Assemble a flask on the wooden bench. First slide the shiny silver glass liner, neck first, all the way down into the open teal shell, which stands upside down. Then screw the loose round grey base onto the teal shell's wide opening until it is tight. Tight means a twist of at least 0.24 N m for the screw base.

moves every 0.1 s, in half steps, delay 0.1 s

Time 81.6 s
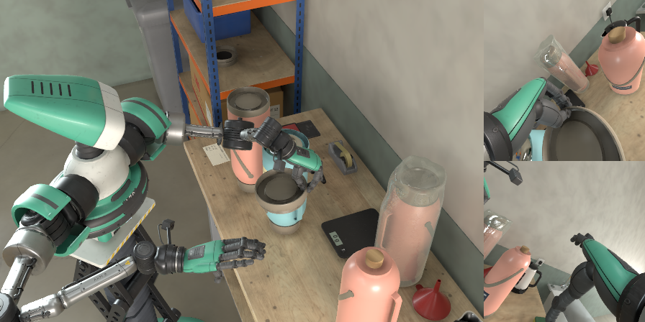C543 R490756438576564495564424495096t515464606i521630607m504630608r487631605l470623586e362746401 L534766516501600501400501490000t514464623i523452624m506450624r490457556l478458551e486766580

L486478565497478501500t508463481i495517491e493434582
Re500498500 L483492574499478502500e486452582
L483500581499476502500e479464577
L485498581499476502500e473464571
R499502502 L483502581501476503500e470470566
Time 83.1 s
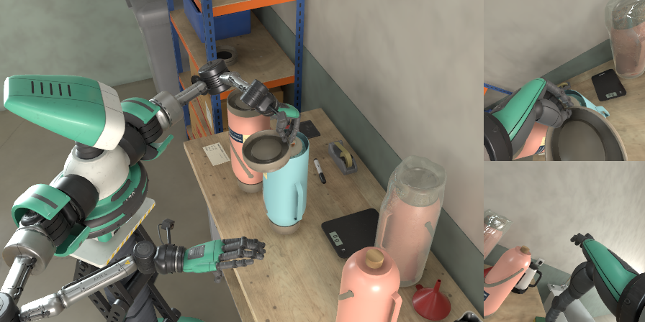C543 R490756438576564495564424495096t515464606i521630607m504630608r487631605l470623586e362746401 L525763562501600500417500445000t515465624i526453624m502451623r490457556l478458551e469745620

hold
Li495513493m502507496
L500500500499500502500i494512494m500510494
L504500508499496504500
L510500520496492505500
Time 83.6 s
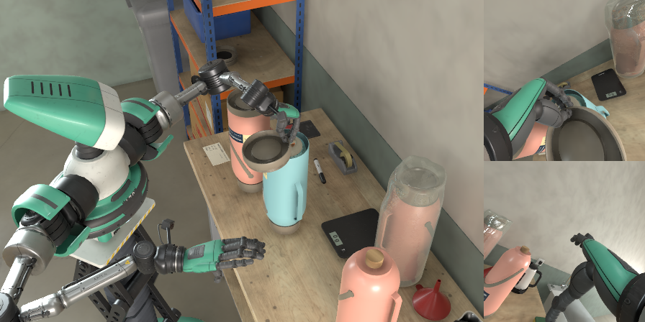C543 R490756438576564495564424495096t515464606i521630607m504630608r487631605l470623586e362746401 L525763562499600499417499444000t516464624i526452624m509449624r490457556l478458551e469745620

L521502538491488510500
L530504552487482515500
L533504561486478519500
L534504563486478519500
L536504564486478519500
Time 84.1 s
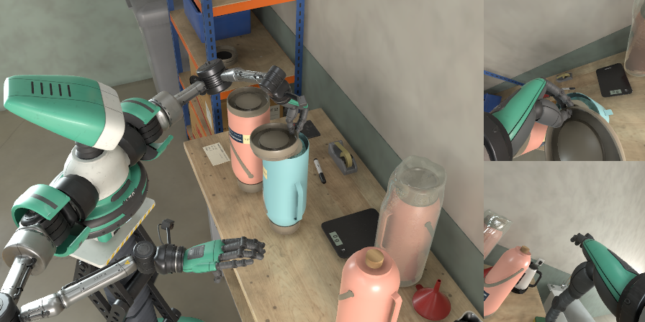C543 R490756438576564495564424495096t515464606i521630607m504630608r487631605l470623586e362746401 L531764574488599488428483433000t516464624i526452624m508449624r490457556l478458551e467746622

L535506562486478517500
L530508552488480513500t505471487i493513494m497512493
L523512541491486510500t505468484i492514492m496514492
L513516525494492506500t506466483i493516491
L505520512497496503500t505473488i496516492m501509495
